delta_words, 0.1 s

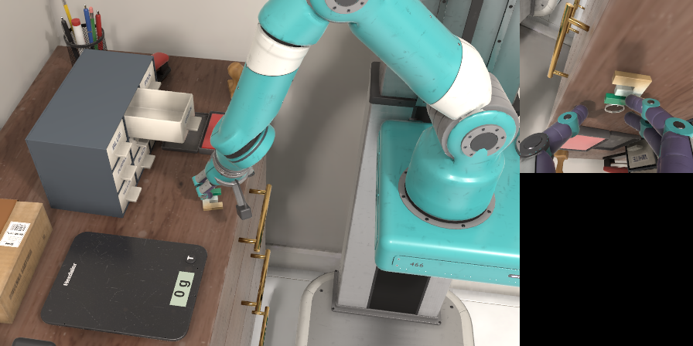R -68 766 712, -19 89 42, -92 -1 -39, 35, tips 0 -25 123, 10 25 124, -10 24 123. Camera 792, 0 72 70, 100 0 0

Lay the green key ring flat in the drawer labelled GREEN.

R left 3 up 8 near 3 tipnear 5 tipright 3 open 1t500500500i500502500m500501500
